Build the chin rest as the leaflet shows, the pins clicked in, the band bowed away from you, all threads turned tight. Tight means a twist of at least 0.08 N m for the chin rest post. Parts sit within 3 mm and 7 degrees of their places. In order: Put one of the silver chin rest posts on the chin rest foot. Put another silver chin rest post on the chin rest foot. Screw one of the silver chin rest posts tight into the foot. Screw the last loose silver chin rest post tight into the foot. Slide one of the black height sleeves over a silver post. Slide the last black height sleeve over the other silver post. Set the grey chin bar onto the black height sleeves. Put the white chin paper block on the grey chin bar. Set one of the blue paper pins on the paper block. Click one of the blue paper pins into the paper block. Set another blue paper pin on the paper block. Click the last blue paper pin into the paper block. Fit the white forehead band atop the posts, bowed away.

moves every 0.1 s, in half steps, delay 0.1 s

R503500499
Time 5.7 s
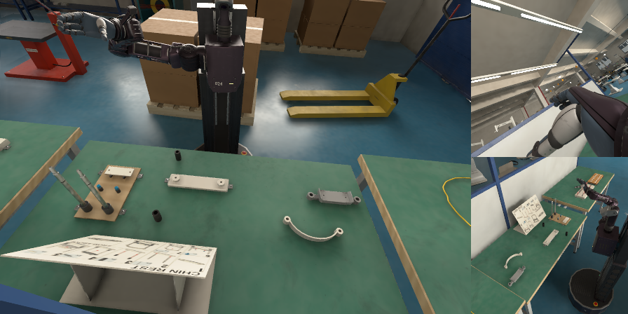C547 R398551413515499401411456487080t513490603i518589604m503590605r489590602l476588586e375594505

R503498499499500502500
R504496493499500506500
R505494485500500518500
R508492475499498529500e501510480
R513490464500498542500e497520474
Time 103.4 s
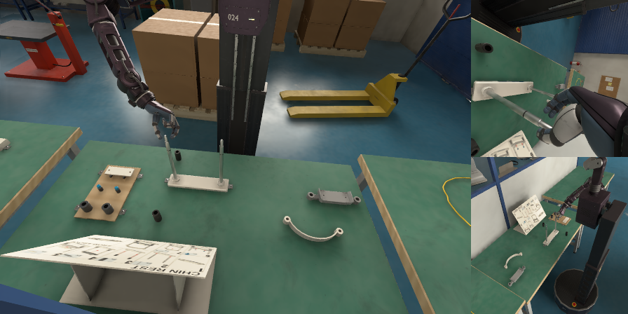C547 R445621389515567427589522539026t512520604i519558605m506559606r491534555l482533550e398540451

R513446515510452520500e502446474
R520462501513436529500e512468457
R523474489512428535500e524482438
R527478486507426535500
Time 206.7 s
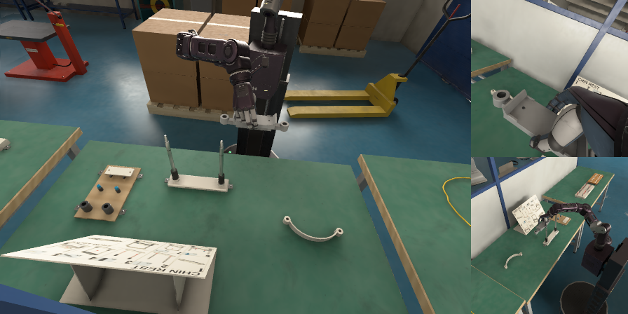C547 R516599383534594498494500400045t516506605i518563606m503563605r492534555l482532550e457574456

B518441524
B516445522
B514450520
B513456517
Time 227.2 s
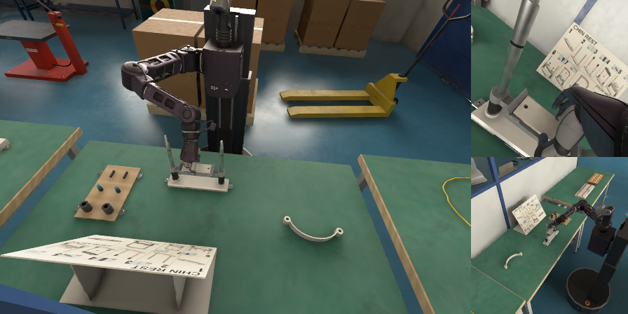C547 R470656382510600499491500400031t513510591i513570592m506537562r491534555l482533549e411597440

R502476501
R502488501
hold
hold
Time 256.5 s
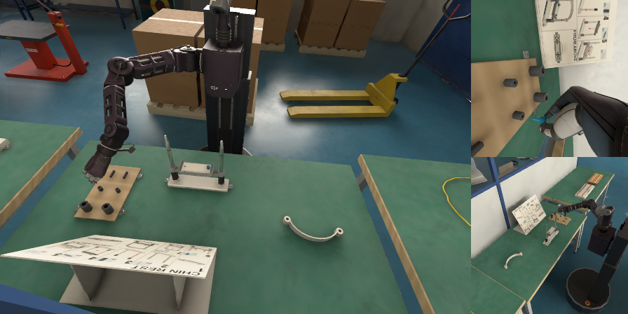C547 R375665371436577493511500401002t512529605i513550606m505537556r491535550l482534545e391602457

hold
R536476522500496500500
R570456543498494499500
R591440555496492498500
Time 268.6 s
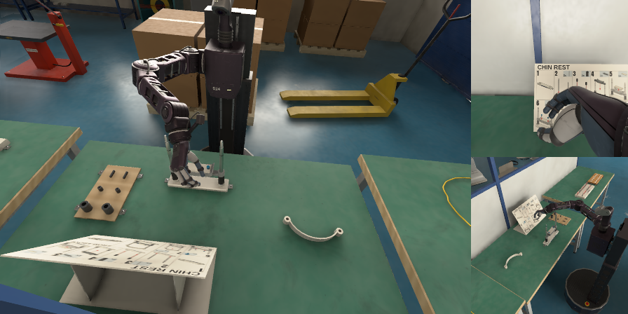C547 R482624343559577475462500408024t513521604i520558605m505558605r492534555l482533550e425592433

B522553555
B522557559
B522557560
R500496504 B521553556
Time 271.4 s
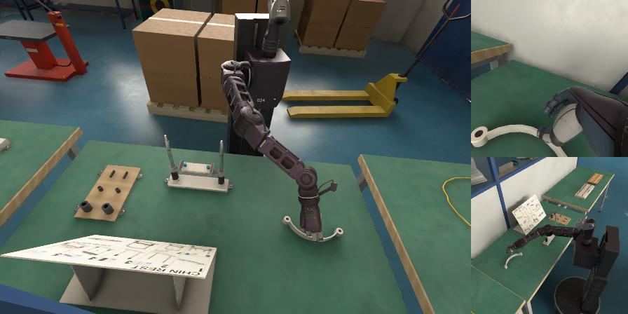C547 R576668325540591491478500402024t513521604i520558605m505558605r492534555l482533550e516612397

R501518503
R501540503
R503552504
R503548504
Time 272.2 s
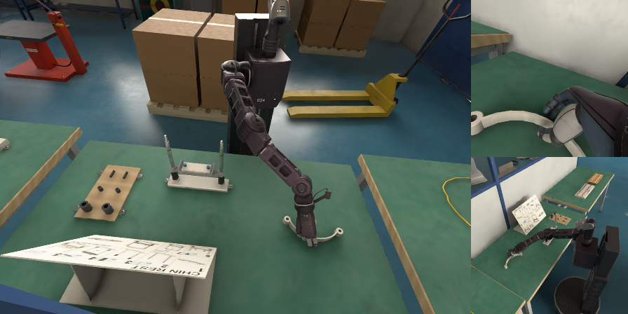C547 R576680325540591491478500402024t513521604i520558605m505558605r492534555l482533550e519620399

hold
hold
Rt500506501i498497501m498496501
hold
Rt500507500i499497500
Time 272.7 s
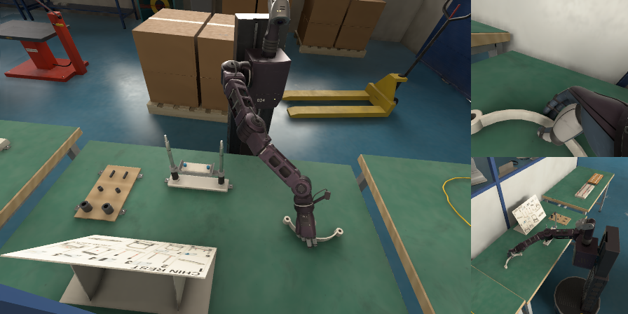C547 R576680325540591491478500402020t513524605i519557606m504556606r492534555l482533550e519621399

Rt501510499i500497500m500496500
Rt501508499i500496500m500495500
Rm500495499
Ri499496500m500494499
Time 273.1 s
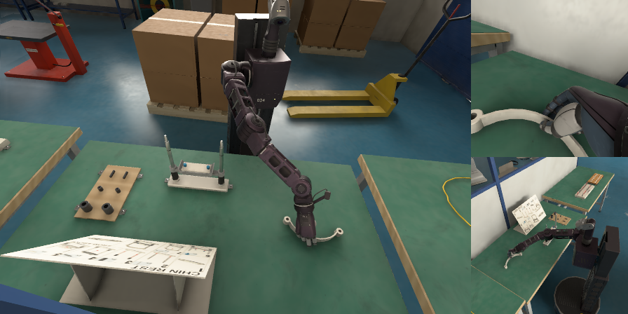C547 R576680325540591491478500402006t513533604i519552606m503551606r492534555l482533550e519621399

Ri499495499m500494498
Ri499494498m500494498
Ri500494498m501494497
Rt500503499i500495499m501493497
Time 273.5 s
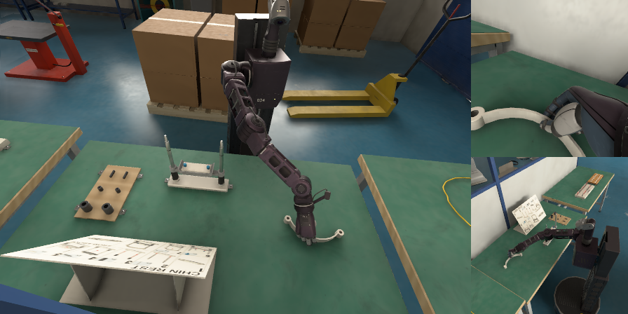C547 R576680325540591491478500402001t514533605i518547605m503546605r492534555l482533550e519621399

Rt499504498m501493496
Ri500496499
Rt498506497i499494498m500495497
Rt499510497i499493497
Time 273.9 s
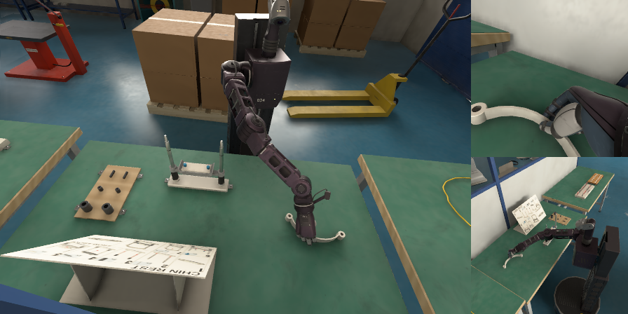C547 R576680325540591491478500402000t513531605i518545605m504543603r492534555l482533550e519621399

hold
R501500503
Rt499506499i501499500m499503502
Rt499509498m499504502
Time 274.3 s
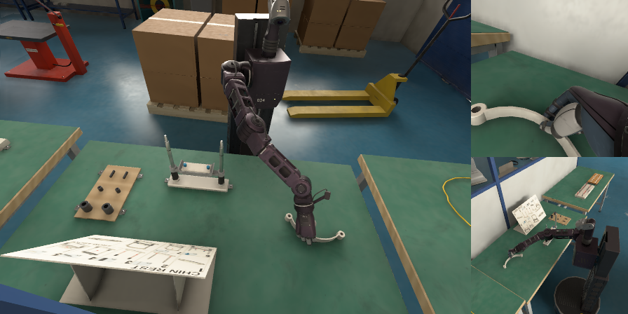C547 R576681325540591491478500402000t513532605i517544605m504543603r492534555l482533550e519621399

Rt499511497i501500499m499504502
Rt500512496i500500499
R500494500t500512495i499498499m500499499
R502484501t499509495i498493497m501495497
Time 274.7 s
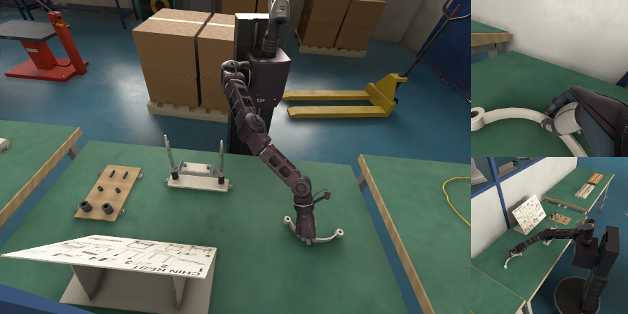C547 R576681325540591491478500402000t513536604i519548605m503548606r492534555l482533550e519621399

R501468503
R501456503
R499450502
R499448502
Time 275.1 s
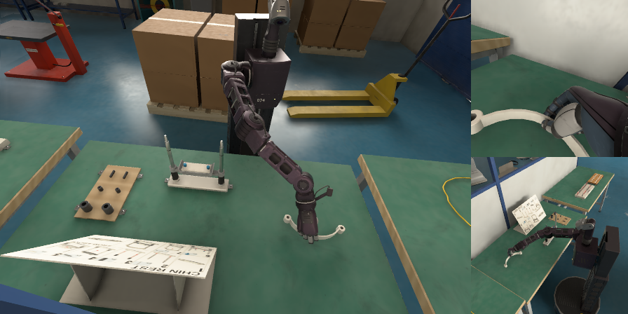C547 R576675325540591491478500402000t512535603i517547605m503547605r492534555l482533550e518617398

R501458503
hold
hold
hold
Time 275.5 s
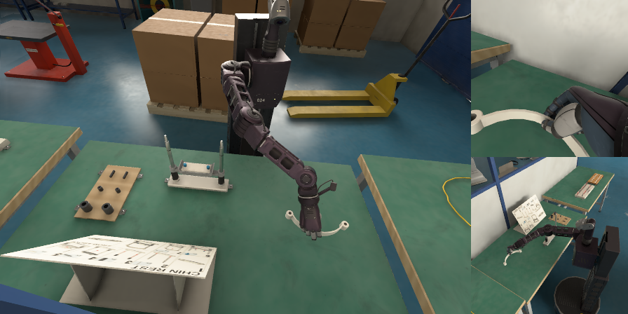C547 R576668325540591491478500402000t512535603i517547605m503547605r492534555l482533550e516612397

R480466513
R460434523500498500500
R446412529500496500500
R445412531502496501500
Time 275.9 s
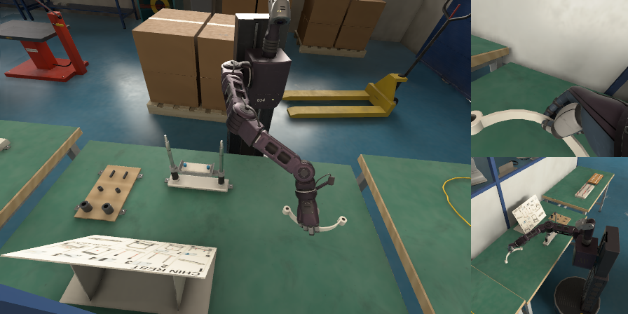C547 R571661327540591491479500402000t512535603i517547605m503547605r492534555l482533550e509608396

R445412531502496501500
R448414530502496501500
R447414532502496501500e431438518
R447414532502496501500e434442521
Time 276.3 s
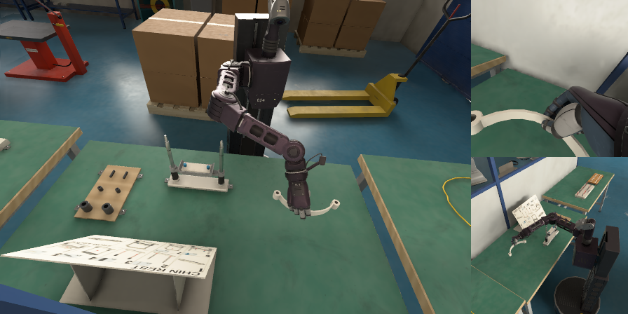C547 R561644333540591493481500402000t512535603i517547605m503547605r492534555l482533550e493596397

R447412532502496501500
R448414530502494501500
R448414530
R448414530500496500500
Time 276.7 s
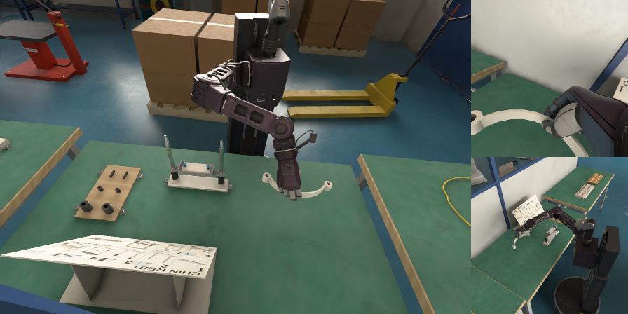C547 R550628338540592494484501401000t512535603i517547605m503547605r492534555l482533550e481586401

R449416531499496502500
R450418529502496501500
R456426527502496501500
R462436524502496501500
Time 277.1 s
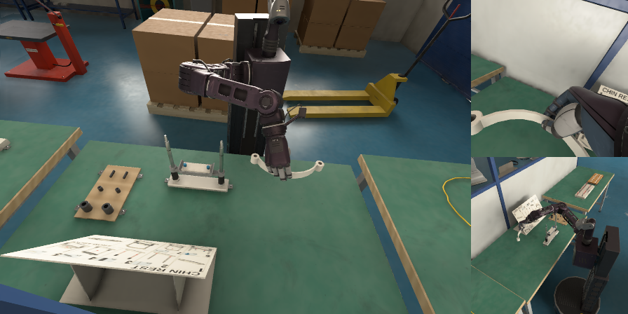C547 R540612344540592495486501401000t512535603i517547605m503547605r492534555l482533550e471579407

R476460517
hold
R501496503
hold
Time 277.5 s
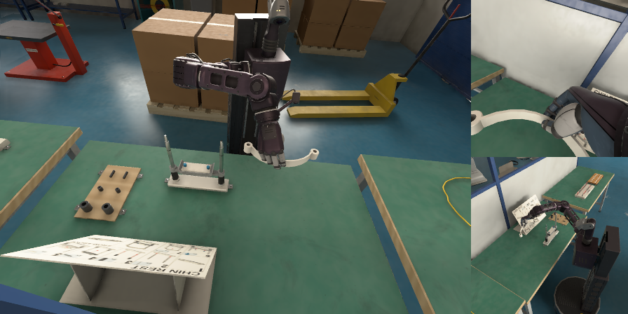C547 R535605346539592496488501401000t512535603i517547605m503547605r492534555l482533550e466577411

R502498501
B498497500
B493489500
B486478500
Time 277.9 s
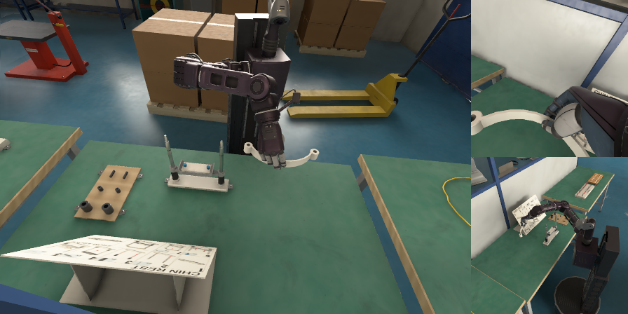C547 R535605346539592496488501401000t512535603i517547605m503547605r492534555l482533550e466577411

B479466500
B473457501
B468450501
B466446501
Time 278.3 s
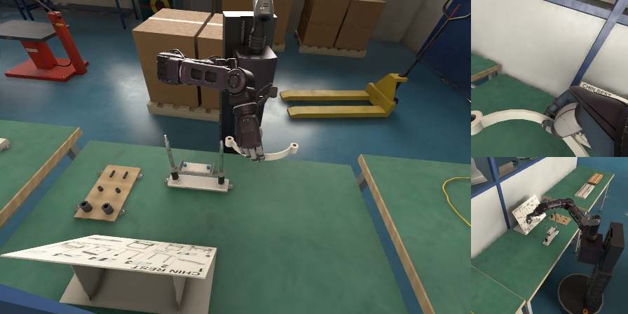C547 R519605353539592496488501401000t512535603i517547605m503547605r492534555l482533550e452576416

B466446500
B467449500
B470453501
B475460501
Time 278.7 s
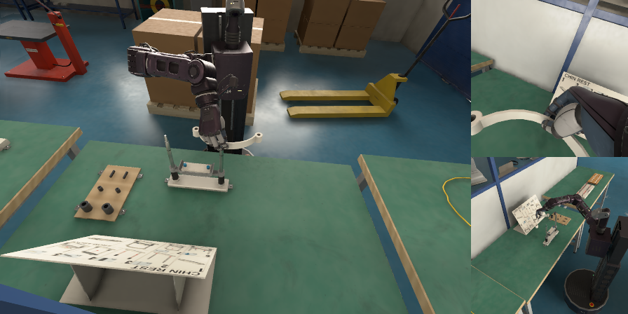C547 R494605363539592496488501401000t512535603i517547605m503547605r492534555l482533550e428577426

B481470500
B488481500
hold
hold
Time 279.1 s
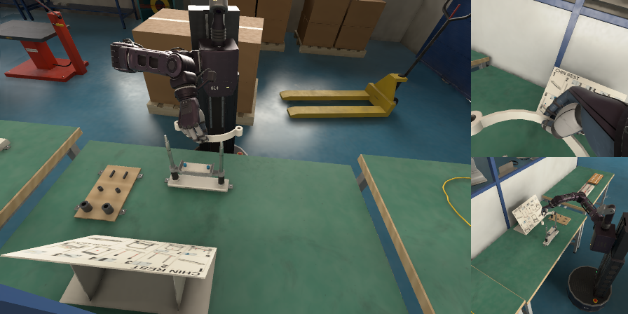C547 R481605368540592496488501401000t512535603i517547605m503547605r492534555l482533550e413576432

hold
hold
hold
hold
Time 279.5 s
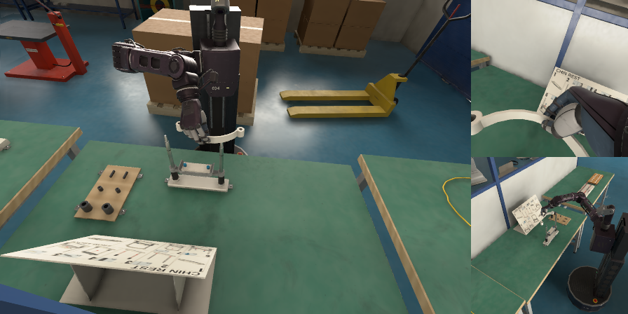C547 R483605368539592496488501401000t512535603i517547605m503547605r492534555l482533550e413576432

hold
hold
hold
hold
R468506511
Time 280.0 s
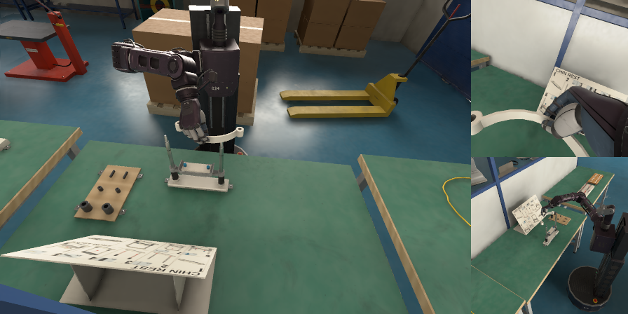C547 R482605368539592496488501401000t512535603i517547605m503547605r492534555l482533550e413577432

R436512518500498500500
R423518520
R440522518500496500500
R471528510
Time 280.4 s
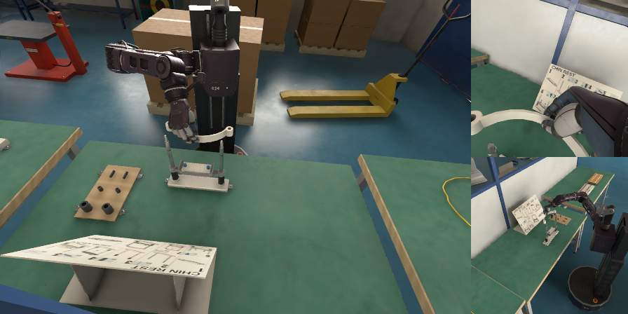C547 R472607370540592497489501401000t512535603i517547605m503547605r492534555l482533550e404580436

R491530505
R500522500
hold
R501500503
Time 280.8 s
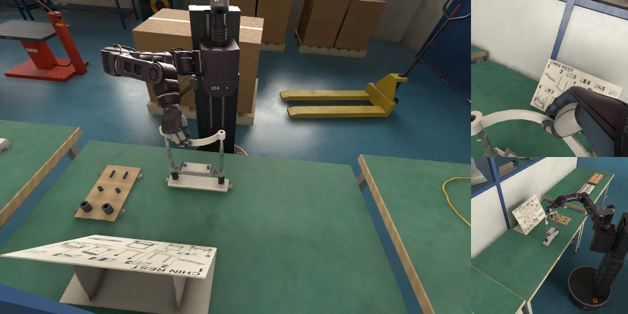C547 R468612371539592497490501400000t512535603i517547605m503547605r492534555l482533550e400583437

hold
hold
hold
hold
R504498502
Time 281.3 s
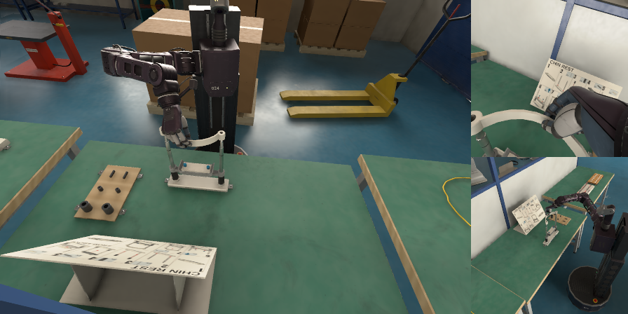C547 R468613371539592497490501400000t512535603i517547605m503547605r492534555l482533550e400583437

hold
hold
hold
R502508501502502501500
R502514501504504502500
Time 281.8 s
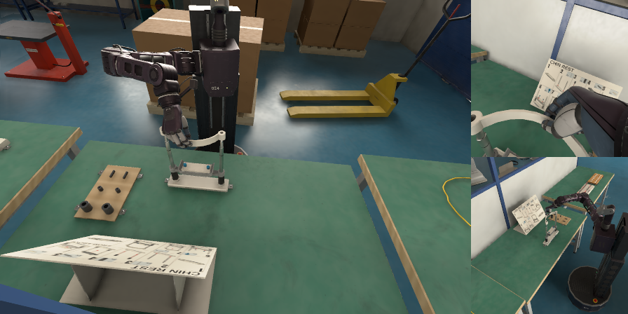C547 R468613371539592497490501400000t512535603i517547605m503547605r492534555l482533550e400583437

R502518501
R503518504
R503518504496500500500
R501518503493500501500
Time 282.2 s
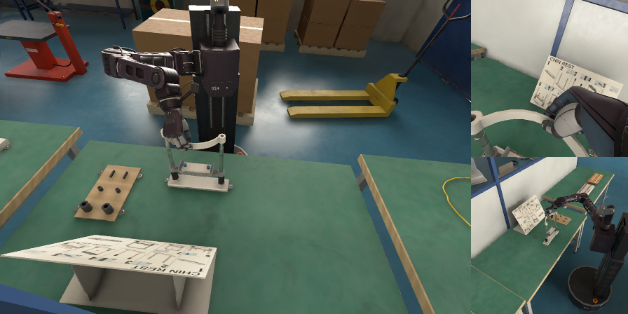C547 R469616371539592498488503401000t512535603i517547605m503547605r492534555l482533550e401584437

R501516503493500501500
R503516504493500501500t499500501i501496500
R503518504493500501500t500501501
R501516503493500501500t500503501
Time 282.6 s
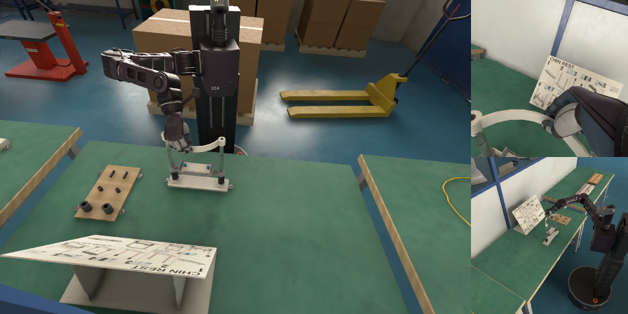C547 R469619371538592494488498401000t512534604i517546605m503547605r492534555l482533550e400586437

R501510503t501505500i500494498
R503504504497500501500t501507498i499494497
R503500504i499494498m500496498
hold
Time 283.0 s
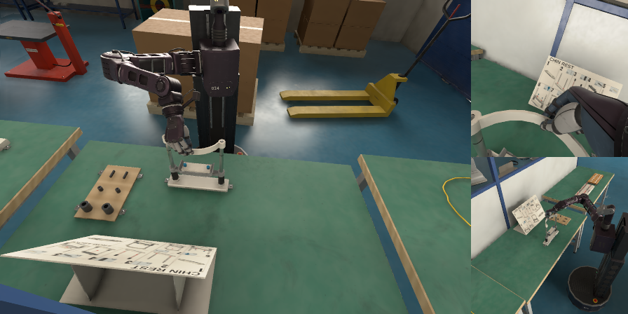C547 R468622371538592491488495401000t512533605i518545605m504546604r492534555l482533550e399587437

hold
Rt500501499i500499499m500498499
Rt500500501i500500499m501500500
Rt500498500i500502500m500502500
Rt500496500i500504500m500504500
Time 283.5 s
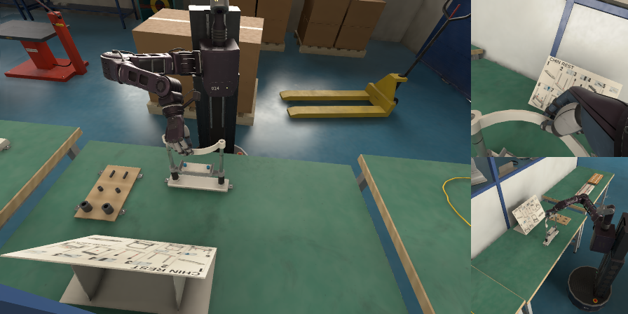C547 R468622371538592491488495401001t512533605i518546605m503546604r492534555l482533550e399587437

Rt500488499i500511500m499511500
Rt501484499i500515500m500516501
Rt501488499i501511500m501510501
hold
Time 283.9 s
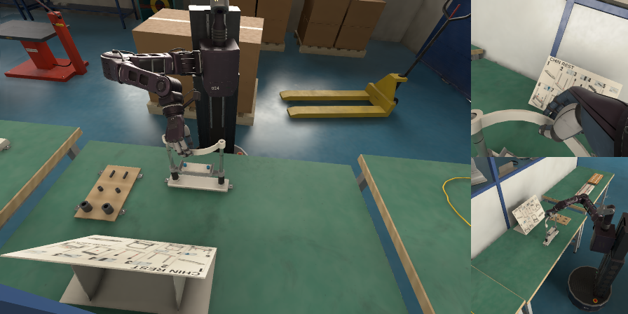C547 R469622371538592491488495401021t512523605i518556605m503557605r492534555l482533550e399587437

Ri502501500m502501500
Ri501500500
hold
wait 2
R502476501t500491500i500509500m500509500
